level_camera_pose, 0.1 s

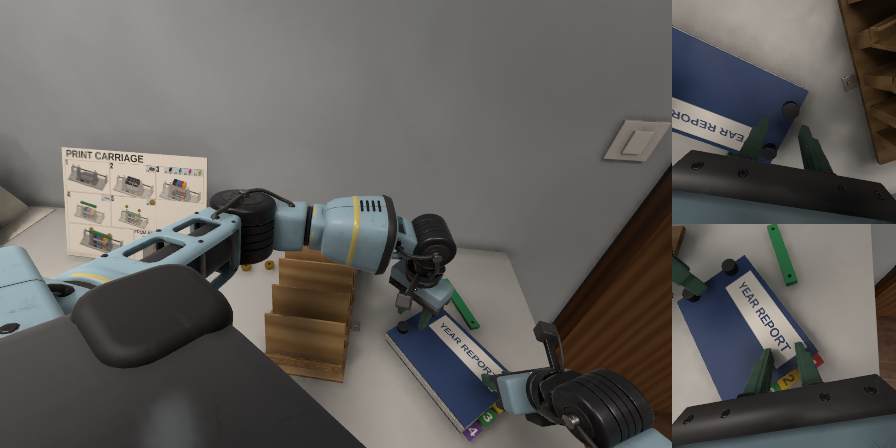R 298 572 265, -8 83 55, 99 0 14, 31. L 162 554 389, 0 100 -1, -67 1 74, 42. Base. Head 40 38. Camera 619, 0 62 78, 100 0 0
R574643316492583555599500514031 L540638347500600499433501574042 B500500500 E500500

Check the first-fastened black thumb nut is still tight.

R574644316492584554599501514030 L546638351501600499423501564042
